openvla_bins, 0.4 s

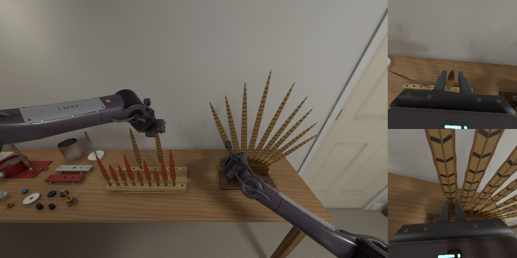R 193 138 723, 21 -6 98, 91 -34 -21, 11. L -176 10 682, 0 23 97, 100 0 0, 28. Base. Head 0 31. Camera 651, 0 -85 -53

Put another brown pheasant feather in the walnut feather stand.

132 135 132 128 128 128 16 128 128 128 128 128 128 66 128 128 128 128 128
